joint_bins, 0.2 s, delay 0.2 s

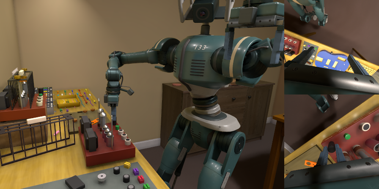R joints 76 61 -92 124 -104 82 -86, 359 -235 78, 0 0 -100, 50 86 0, 24. L joints 23 126 11 122 -42 99 -148, 252 332 408, 0 0 -100, 0 100 0, 110. Torso joints 417. Base. Camera 767 612 437, -54 -80 -25, -83 56 2

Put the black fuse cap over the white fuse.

130 128 126 128 129 127 210 0 128 128 128 128 128 128 128 255 128 128 128 128
